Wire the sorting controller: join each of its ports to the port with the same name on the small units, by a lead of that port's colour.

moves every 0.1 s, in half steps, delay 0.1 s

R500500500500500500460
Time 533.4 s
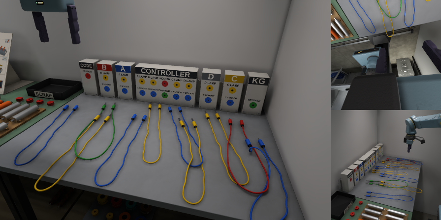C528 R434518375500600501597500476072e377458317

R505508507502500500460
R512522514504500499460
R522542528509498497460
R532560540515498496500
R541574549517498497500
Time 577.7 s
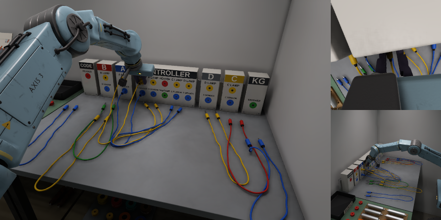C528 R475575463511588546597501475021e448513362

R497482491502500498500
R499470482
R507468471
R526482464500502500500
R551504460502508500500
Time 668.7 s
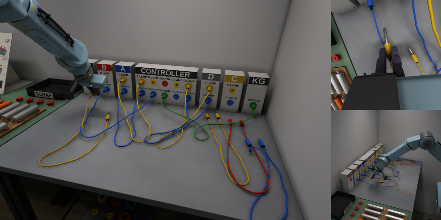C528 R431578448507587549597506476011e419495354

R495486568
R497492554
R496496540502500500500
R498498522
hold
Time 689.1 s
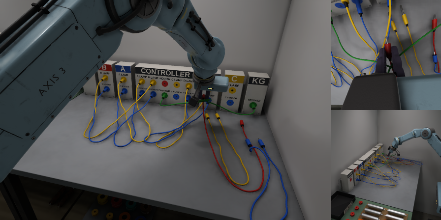C528 R532571421510587548598500479011e485493335

R433494554
R432492556498502500500
R432492556
R432494556498502502500
R432494556498502502500
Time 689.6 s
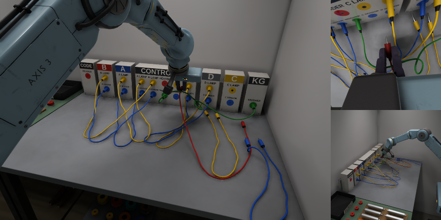C528 R513569436510588546597501477011e472495345

R439496553498502500500
R447502550498502500500
R458514548
R473526542
R484528534
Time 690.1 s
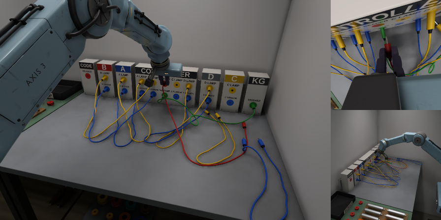C528 R500571449511589544597500476011e464503354

R494526523
R498516512
hold
hold
hold
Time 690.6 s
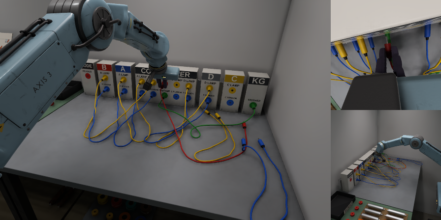C528 R499575452511589545597500476011e463507357

hold
R501500504504500499500
R501502506507500497500
R503502509
R502500511502500500500
R504500513
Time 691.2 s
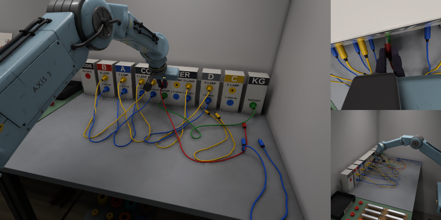C528 R499575453512587547597500475011e463507357

R504500513
R504502513
R504502513
R504502515
R505502517
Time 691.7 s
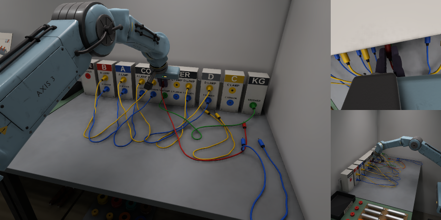C528 R500575456511587547597501475011e464511359

R505502519502500498500
R505502517
R506502523
R502502502502500498500
hold
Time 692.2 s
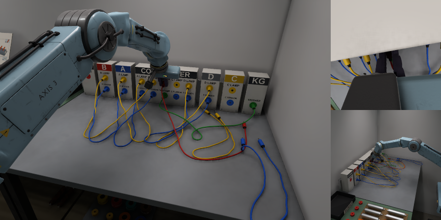C528 R500575457511588546597501475012e464514360

hold
hold
hold
hold
R500500502500500500510
R500500502500500500509
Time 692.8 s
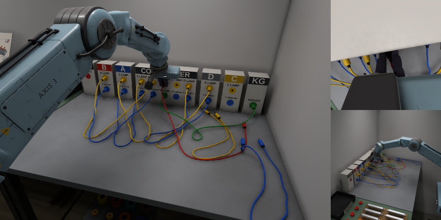C528 R500575457512587547597500475011e464512359

hold
hold
R499494496
R496482489
R494470485
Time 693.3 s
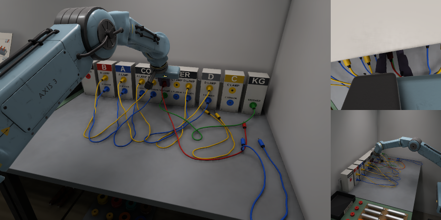C528 R500575457512587547597500475021e464512359

R492468485
R494478487
R497488493
hold
hold
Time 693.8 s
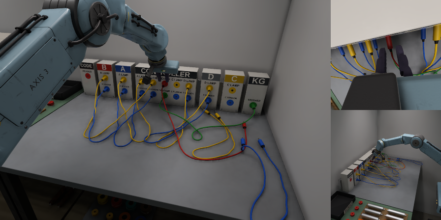C528 R499569453512587547597500475021e463505356

B500497500
B500486499
B500474499
B500468499
B500476499
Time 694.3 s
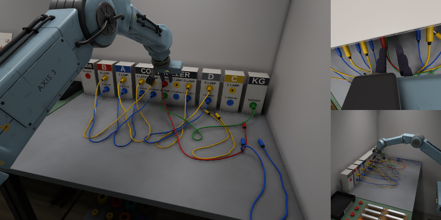C528 R504569452512587547597500475021e468505355

B500490500
hold
hold
hold
hold
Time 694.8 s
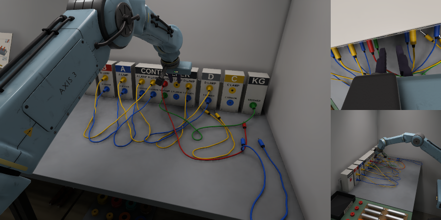C528 R511569451512587547597500475021e474505353

hold
R502488488
R508478477
R531484460
R553504450
